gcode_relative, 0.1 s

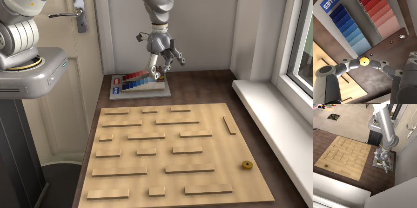R 514 172 74, 1 1 -100, 52 85 1, 24, tips 0 -25 158, 30 123 159, 0 23 160, -30 124 157. Camera 549 -877 548, -5 86 -50, 100 4 -2

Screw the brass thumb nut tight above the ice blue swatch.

G91 G1 X0.0 Y0.0 Z0.0 A-0.1 B0.2 C0.1 S24.3
